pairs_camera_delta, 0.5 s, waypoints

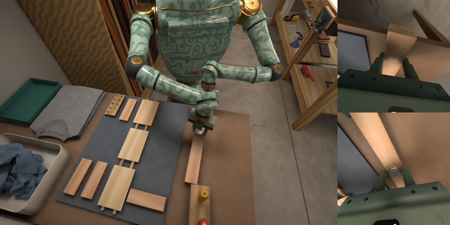R 145 85 802, 3 60 80, 88 36 -30, 40. L 185 -22 916, -6 84 54, 97 18 -17, 50. Base. Camera 1569, -3 -60 -80

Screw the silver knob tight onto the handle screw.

R: position x=+0 y=-1 z=-2 rotation rx=-2.0 ry=-38.3 rz=-51.0 | L: position x=+0 y=+0 z=+0 rotation rx=+0.5 ry=+0.2 rz=-0.3 grip=-10 | base forward=+0 left=+0 turn_left=+0.1
